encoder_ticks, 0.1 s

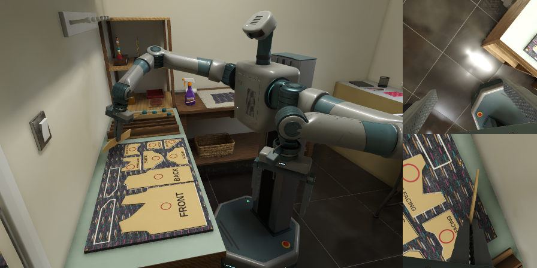R joints 106 34 -119 90 89 -70 11, 714 -262 108, 20 -15 -97, 68 -70 24, 3. L joints 88 99 -78 132 -83 97 -112, 334 512 173, 0 0 -100, 57 -82 0, 128. Torso joints 661. Base. Camera 760 949 679, -35 -83 -44, -92 39 -1
3258,2430,691,3075,3060,1247,2179,3,3050,3176,1166,3550,1105,3157,776,128,661,0,0,2048

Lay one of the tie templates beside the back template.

3241,2311,680,3085,2944,1281,2200,0,3049,3177,1166,3550,1105,3155,775,128,661,0,0,2048
